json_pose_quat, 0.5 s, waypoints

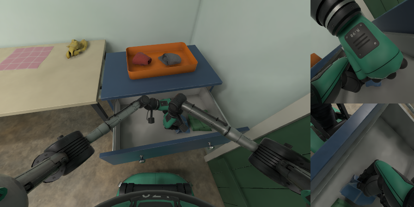R 415 -120 655, 9 -56 -82, -15 81 -57, 0, tips 15 33 124, 21 48 125, 3 48 126, -12 47 122, -28 49 109. L 503 -104 654, 7 -36 -93, -17 91 -37, 0, tips 12 -41 122, 22 -51 126, 3 -51 128, -13 -47 122, -28 -49 109. Base. Head 0 45. Camera 148 0 1254, 58 0 -81, 0 -100 0
{"right": {"position": [0.415, -0.120, 0.655], "rotation": [0.022, -0.088, 0.950, -0.298], "gripper": 0.000, "thumb": [0.015, 0.033, 0.124], "index": [0.021, 0.048, 0.125], "middle": [0.003, 0.048, 0.126], "ring": [-0.012, 0.047, 0.122], "little": [-0.028, 0.049, 0.109]}, "left": {"position": [0.503, -0.104, 0.654], "rotation": [0.016, -0.092, 0.978, -0.186], "gripper": 0.000, "thumb": [0.012, -0.041, 0.122], "index": [0.022, -0.051, 0.126], "middle": [0.003, -0.051, 0.128], "ring": [-0.013, -0.047, 0.122], "little": [-0.028, -0.049, 0.109]}, "base": [0.000, 0.000, 0.000], "head": [0.001, 0.786]}

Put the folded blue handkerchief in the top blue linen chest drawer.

{"right": {"position": [0.408, -0.087, 0.631], "rotation": [0.023, -0.084, 0.946, -0.313], "thumb": [0.022, 0.078, 0.099], "index": [0.018, 0.024, 0.111], "middle": [0.006, 0.035, 0.117], "little": [-0.028, 0.050, 0.109]}, "left": {"position": [0.497, -0.070, 0.631], "rotation": [0.015, -0.088, 0.978, -0.190], "thumb": [0.021, -0.076, 0.100], "index": [0.018, -0.023, 0.110], "middle": [0.005, -0.034, 0.118], "little": [-0.028, -0.050, 0.109]}}
